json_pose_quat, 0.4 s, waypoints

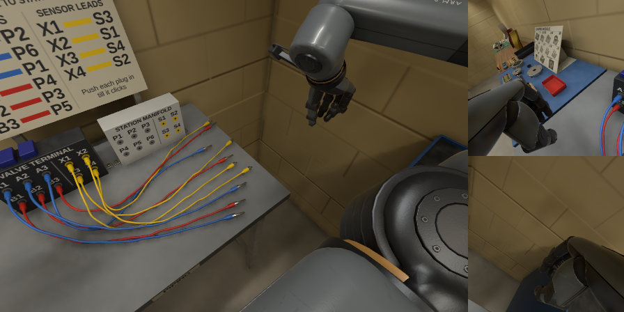R 348 -450 277, -1 1 -100, 3 -100 -1, 23, tips 17 27 123, 25 66 124, 6 66 125, -13 40 67. L 502 251 251, 21 -5 -98, -16 -99 1, 22, tips 16 -28 124, 25 -66 124, 6 -66 124, -13 -40 66. Base. Head -35 48. Camera 115 -43 610, 55 -38 -74, -57 -82 0
{"right": {"position": [0.348, -0.450, 0.277], "rotation": [0.003, -1.000, -0.015, 0.003], "gripper": 0.023, "thumb": [0.017, 0.027, 0.123], "index": [0.025, 0.066, 0.124], "middle": [0.006, 0.066, 0.125], "ring": [-0.013, 0.040, 0.067]}, "left": {"position": [0.502, 0.251, 0.251], "rotation": [0.015, 0.991, -0.078, 0.107], "gripper": 0.022, "thumb": [0.016, -0.028, 0.124], "index": [0.025, -0.066, 0.124], "middle": [0.006, -0.066, 0.124], "ring": [-0.013, -0.040, 0.066]}, "base": [0.000, 0.000, 0.000], "head": [-0.610, 0.839]}

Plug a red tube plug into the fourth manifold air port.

{"right": {"position": [0.346, -0.453, 0.276], "rotation": [0.004, -1.000, -0.015, 0.002], "gripper": 0.022, "thumb": [0.016, 0.027, 0.124], "middle": [0.006, 0.067, 0.124]}, "left": {"position": [0.503, 0.248, 0.252], "rotation": [0.014, 0.991, -0.078, 0.107], "middle": [0.006, -0.066, 0.125]}, "base": [0.020, -0.002, -0.171]}
